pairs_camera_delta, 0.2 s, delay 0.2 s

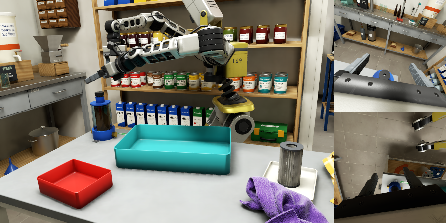R -249 -204 1350, 5 96 28, 100 -4 -6, 70. L -285 -137 1106, -84 33 43, 34 -28 90, 110. Base. Camera 421, -5 -96 -28

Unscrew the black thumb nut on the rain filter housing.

R: position x=+0 y=+1 z=-1 | L: position x=+1 y=+0 z=-1 rotation rx=+0.0 ry=-0.1 rz=-0.1 | base forward=+64 left=+7 turn_left=+12.9
